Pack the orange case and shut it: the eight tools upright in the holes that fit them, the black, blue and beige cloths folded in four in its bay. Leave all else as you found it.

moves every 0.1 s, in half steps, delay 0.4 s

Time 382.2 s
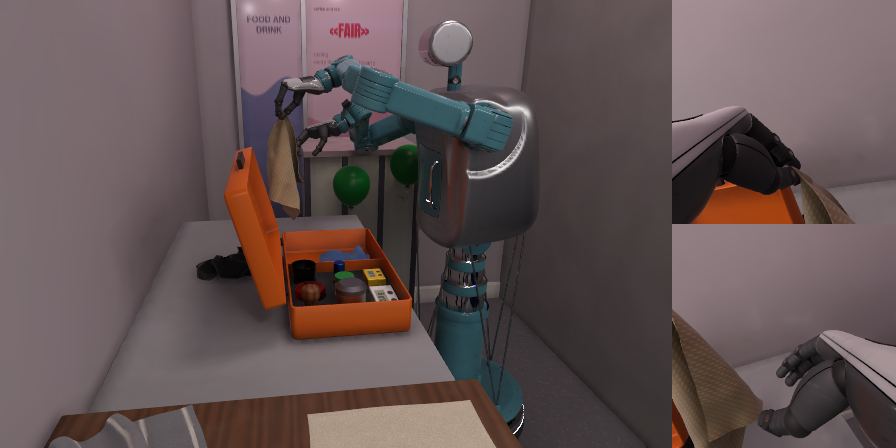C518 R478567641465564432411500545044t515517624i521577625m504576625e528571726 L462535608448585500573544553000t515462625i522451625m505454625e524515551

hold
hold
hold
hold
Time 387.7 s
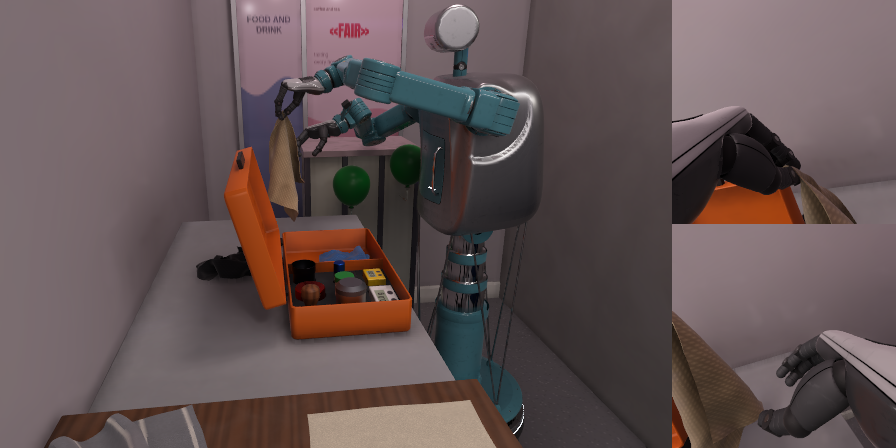C518 R478567641465564432411500545044t515517624i521577625m504576625e535563728 L462535608448585500572544553000t515462625i522451625m505454625e525510551

Re516480502 Le504484504
R500500500e512484500 L500500500e502488502
R500496500e508486500 Le502490502
L500498500
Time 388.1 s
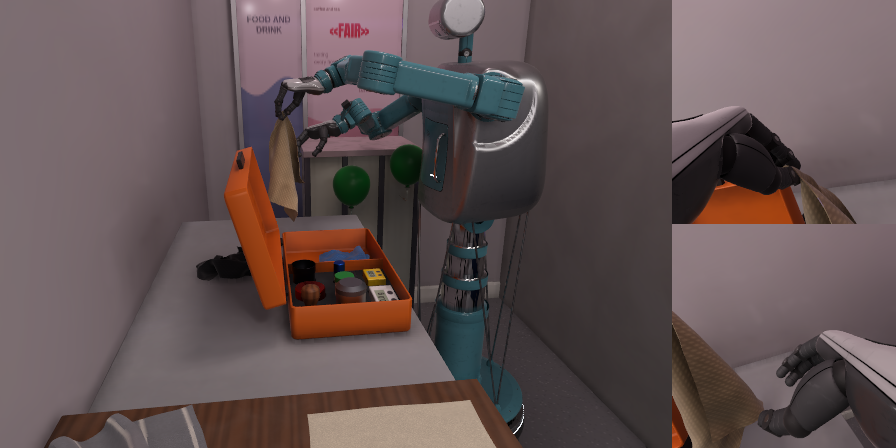C518 R478567641465564432411500545044t515517624i521577625m504576625e540558729 L462535608448585500573544553000t515462625i522451625m505454625e527505551

hold
R500500500
hold
hold
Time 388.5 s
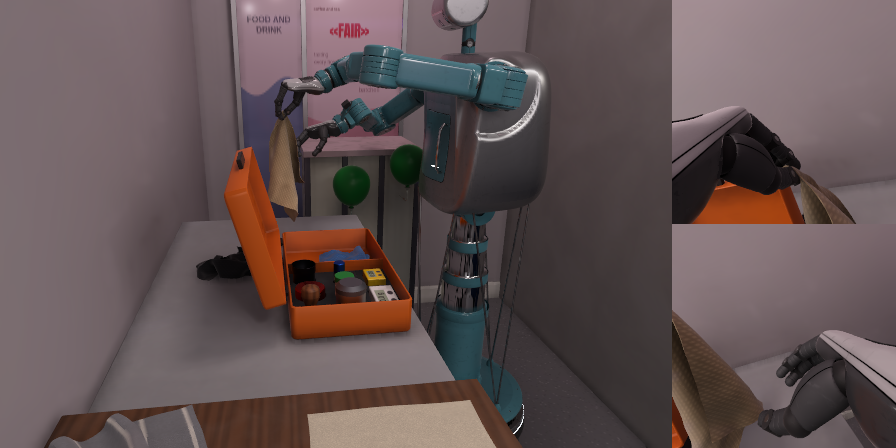C518 R478567641465564432411500545044t515517624i521577625m504576625e543554729 L462535608448586500573544553000t515462625i522451625m505454625e527503551

hold
hold
R500504496500504500500 L500504498500494500500
R502510492500510500500 L498508498500488498500
R502514488500514500500 L498510498502484498500
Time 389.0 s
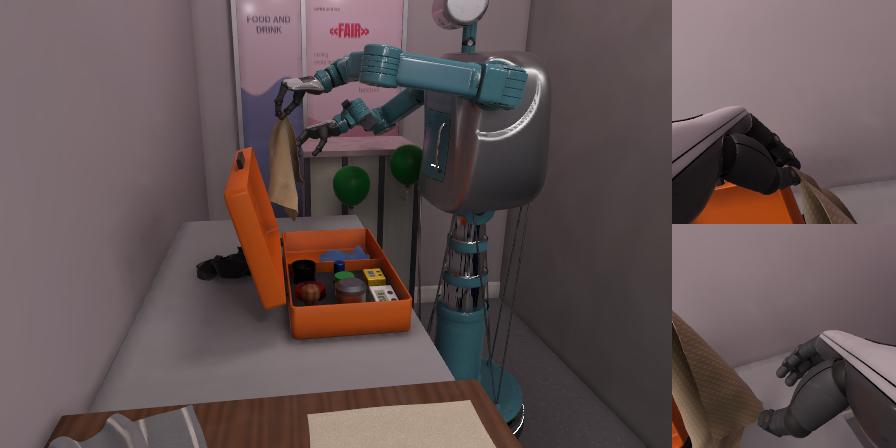C518 R478567641465564432411500545044t515517624i521577625m504576625e543554728 L462535608448586501573544553000t515462625i522451625m505454625e527502551

R502516486500516500500 L498512498502482498500
R502516484500520500500 L496514496502480498500
R502516484500520500500 L496516496502480498500
R502518484500520500500 L496514496502480498500
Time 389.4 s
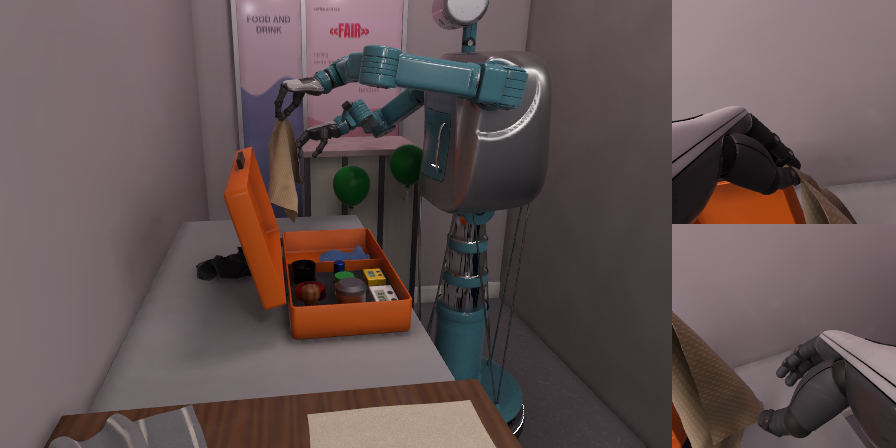C518 R478569640462564433413500549044t515517624i521577625m504576625e543555727 L461536607449586498570543557000t515462625i522451625m505454625e527503553

R502518484500520500500 L498514496500478498500
R504518482500520500500 L498516496502478498500
R502518482500520500500 L496516496502480500500
R502518482500520500500 L496514496502480500500
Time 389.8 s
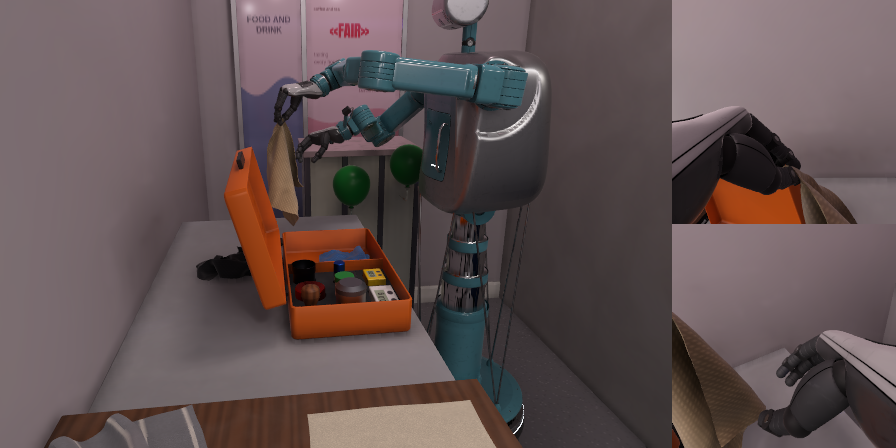C518 R478572637453564439421500561044t515517624i521577625m504576625e541562718 L461539606451587492561541568000t515462625i522451625m505454625e526505558

R502518482500520500500e494516456 L496514496502478498500
R502518482500520500500 L498514496502478498500
R500518482500520500500 L498512496502480500500
R500518480500520500500 L498514496502480500500
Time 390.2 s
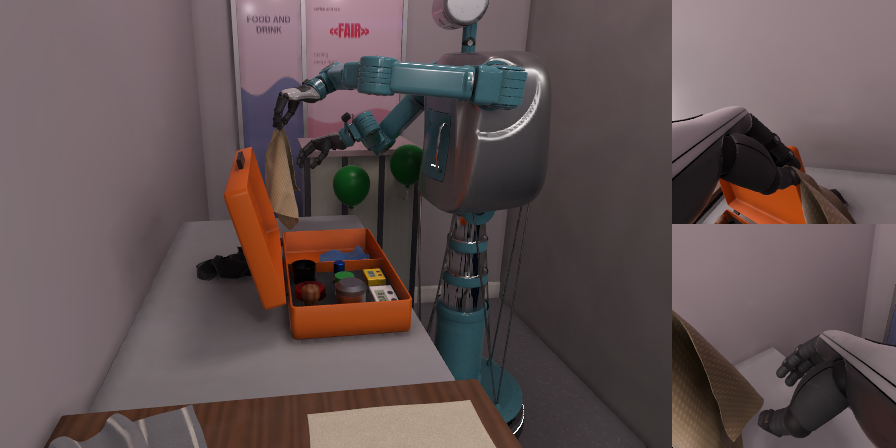C518 R478576633445564447431500572044t515517624i521577625m504576625e540568708 L460542605453587486550540577000t515462625i522451625m505454625e526508565

R500518480500520500500 L496514496504480500500
R500518482500518500500 L496512496504480500500
R500516484500518500500e510514454 L498510496502480500500
R500514484500516500500e514516456 L498510496502484498500
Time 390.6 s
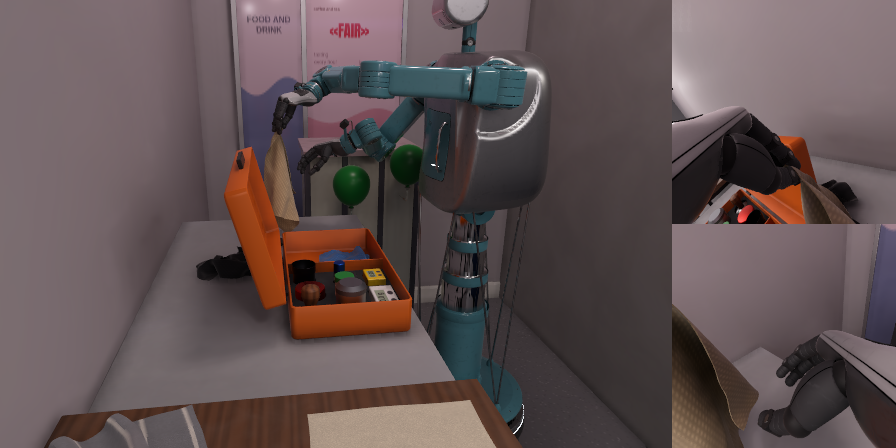C518 R478580630438564455442500581044t515517624i521577625m504576625e539572698 L460545604457588480538538584000t515462625i522451625m505454625e527511572

R502512486500514500500e514514462 L498510496502486498500
R502510490500510500500e508508472 L498508498502488500500
R500508494500508500500 L500504500500492500500
R500504496 L500502500
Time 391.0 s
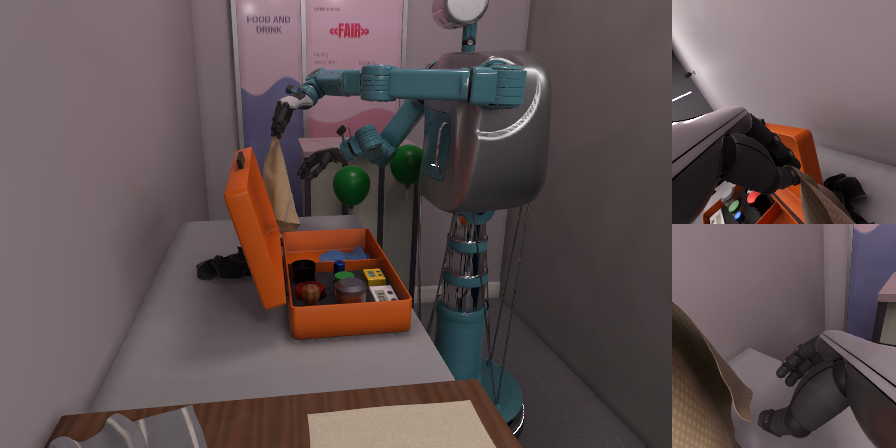C518 R478584626432564464454500589044t515517624i521577625m504576625e540575688 L459548603461589476525536590000t515462625i522451625m505454625e529513579

hold
hold
hold
hold
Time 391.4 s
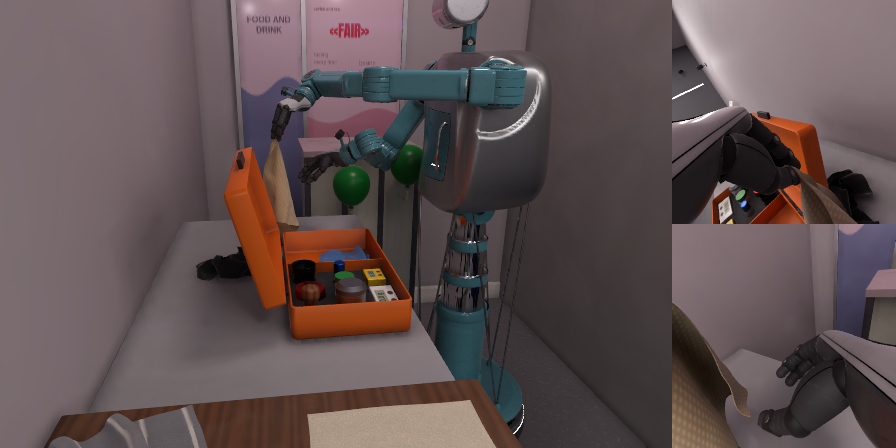C518 R478586625430564469460500592044t515517624i521577625m504576625e542577682 L459549602464589474519535592000t515462625i522451625m505454625e530514584

hold
hold
hold
hold
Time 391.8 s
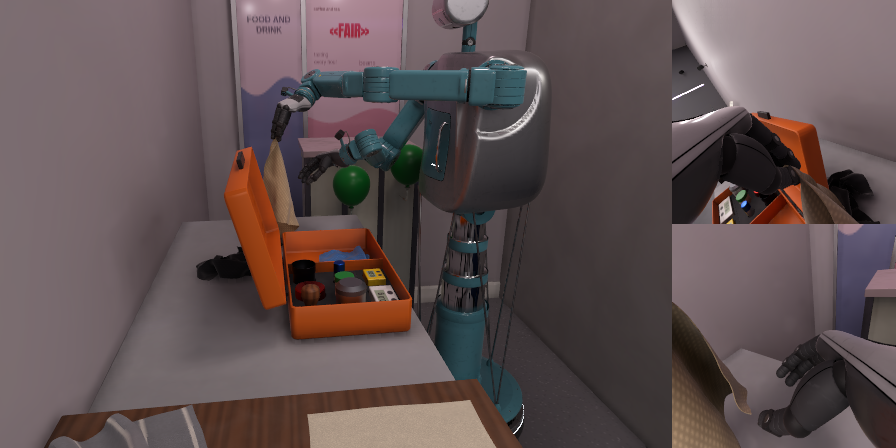C518 R478586624430564469460500592044t515517624i521577625m504576625e542577681 L459549602463589474519535592000t515462625i522451625m505454625e530514585

hold
hold
hold
hold
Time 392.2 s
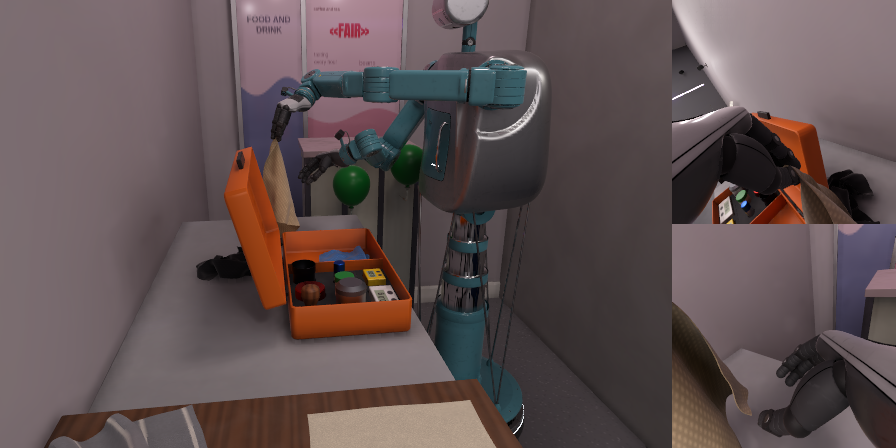C518 R478586624430564469460500592044t515517624i521577625m504576625e542577681 L459549602463589474519535592000t515462625i522451625m505454625e530514584

hold
hold
hold
hold
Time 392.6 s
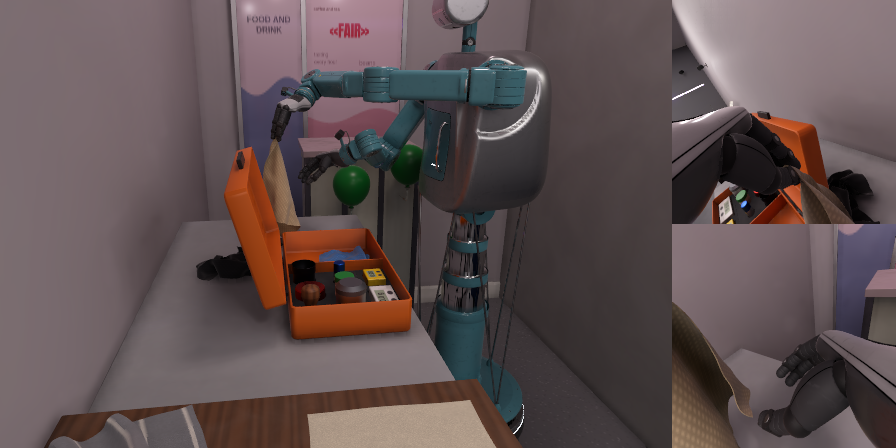C518 R478586624430564469460500592044t515517624i521577625m504576625e542577681 L459549602463589474519535592000t515462625i522451625m505454625e530514584

hold
hold
hold
hold
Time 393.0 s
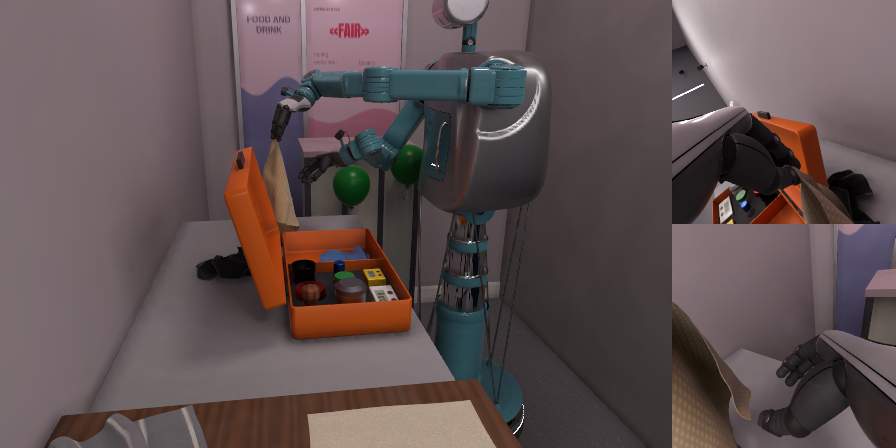C518 R478586624430564469460500592044t515517624i521577625m504576625e542577681 L459549602463589474519535592000t515462625i522451625m505454625e530514584

R494504496500502502500t500498500i500502500m500502500
R488508490498504504500
R482512486498506504500
R480512484498508506500m500501500
R478514482498508508500
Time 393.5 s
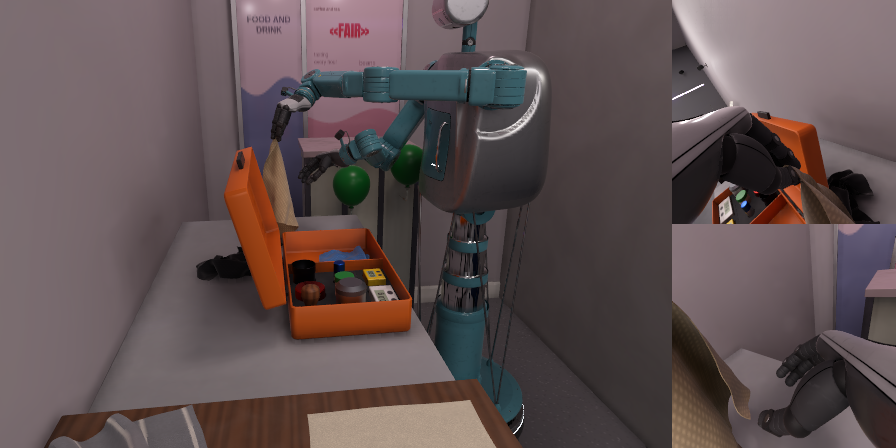C518 R478586624430564469460500592044t515517624i521577625m504576625e542577681 L459549602463589474519535592000t515462625i522451625m505454625e530514584

R476516480496506508500
R474518482496506506500
R476518486
R476516488500502502500
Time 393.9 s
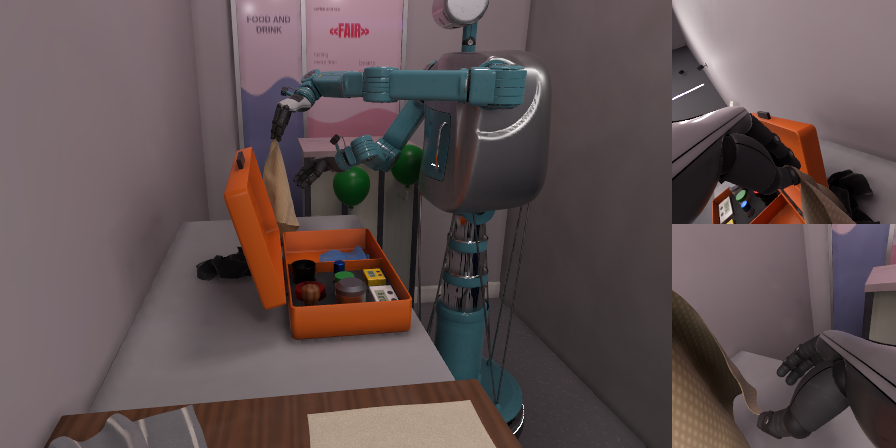C518 R474588621426561472465500594047t515516624i521578625m504578625e542577677 L459549602463589474519535592000t515462625i522451625m505454625e530514584

R476516492
R480516494
R484514494
R486510496
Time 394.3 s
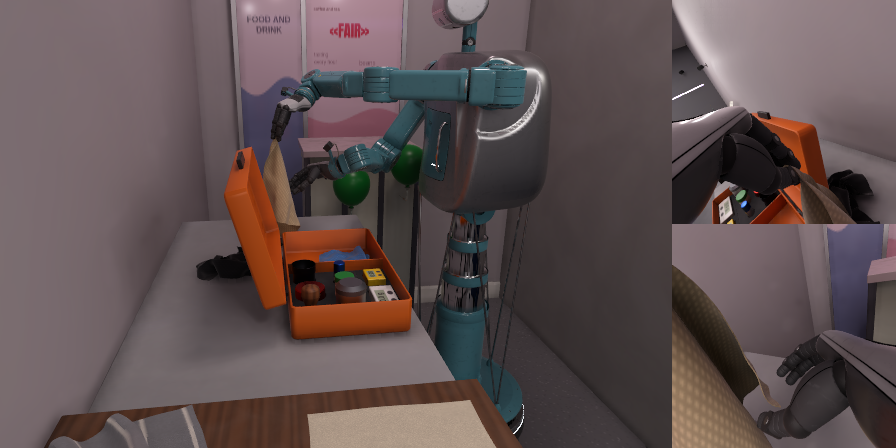C518 R468592618423558474468500595048t515516624i521578625m504578625e542576672 L459549602463589474519535592000t515462625i522451625m505454625e530514584

R490506496
R494504498
hold
hold
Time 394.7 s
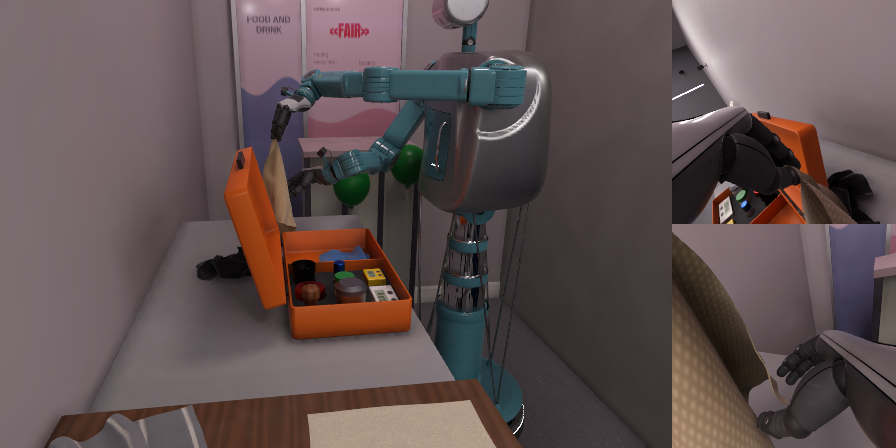C518 R464595617422557474469500595048t515516624i521578625m504578625e541575669 L459549602463589474519535592000t515462625i522451625m505454625e530514584

hold
hold
hold
hold
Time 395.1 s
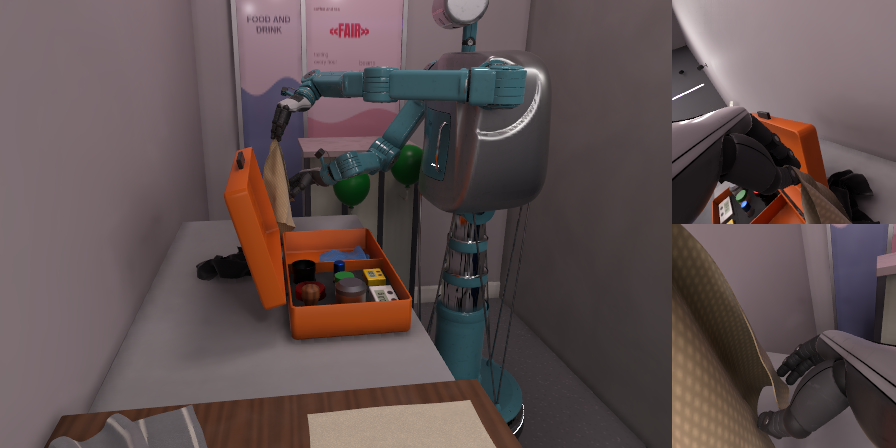C518 R463596616422557474469500595048t515516624i521578625m504578625e540575668 L459549602463589474519535592000t515462625i522451625m505454625e530514584

hold
hold
hold
hold
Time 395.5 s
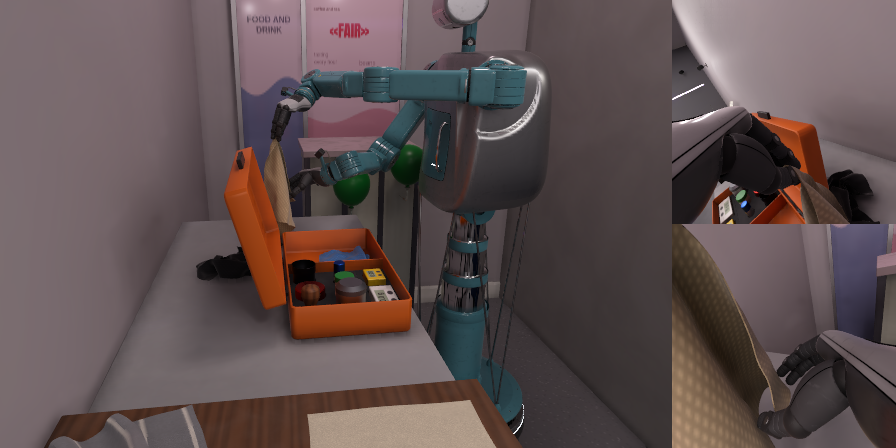C518 R463596616422557474469500595048t515516624i521578625m504578625e540575668 L459549602463589474519535592000t515462625i522451625m505454625e530514584

hold
hold
hold
hold
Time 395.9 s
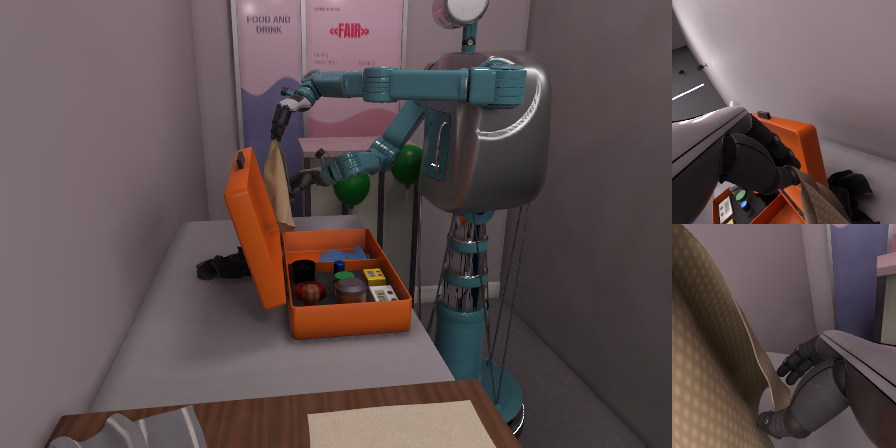C518 R463596616422557474469500595048t515516624i521578625m504578625e540575668 L459549602463589474519535592000t515462625i522451625m505454625e530514584

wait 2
R500502498t500505500i500495500m500495500
R502504498
R502504498t500505500
R504504498t500505500i500495500m500495500
R504504498t500504500i500495500
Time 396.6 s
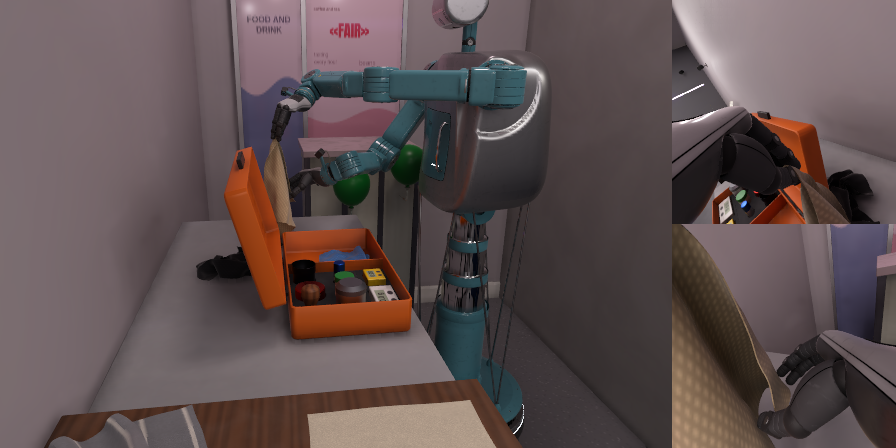C518 R463596616422557474469500595047t515516624i521578625m504578625e540575668 L459549602463589474519535592000t515462625i522451625m505454625e530514584

Rt500504500m500495500
R502502498t500504500i500495500m500495500
R502500496t500505500i500496500
Rt500505500i500495500m500495500
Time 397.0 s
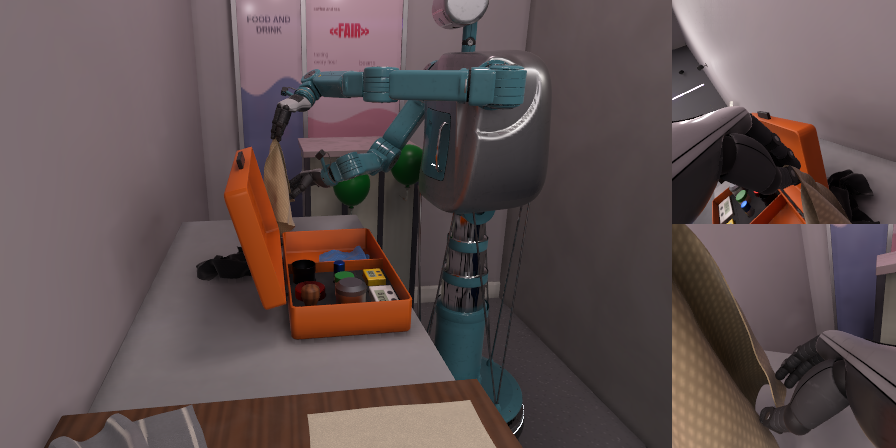C518 R463597616422557474469500595035t515522625i521572625m504572625e541575668 L459549602463589474519535592000t515462625i522451625m505454625e530514584

R500500498t500505500i500495500m500495500e494496502
R500500498t500505500i500495500
R500500498t500505500i500495500m500495500
R502500496t500505500i500495500m500495500
